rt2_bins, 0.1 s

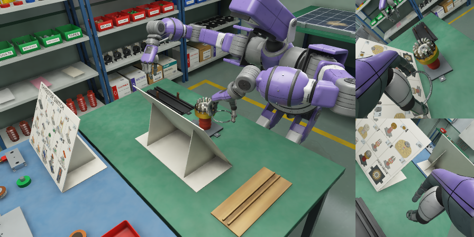R 436 -437 203, 0 0 -100, 91 42 0, 11, tips 15 29 124, 15 66 126, 7 44 74, -10 40 66. L 426 13 176, 0 0 -100, -9 100 0, 78, tips 15 -2 125, 21 -95 126, 4 -96 126, -13 -91 122. Base. Camera 1094 594 794, -49 -65 -58, -76 64 -7

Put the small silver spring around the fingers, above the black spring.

0 128 128 128 128 128 128 227 128 128 128 128 128 128 128 128 128 128 128 128 121 108 133 127 128 129 86 128 128 128 128 128 128 128 128 128 128 128 128 128 128 128
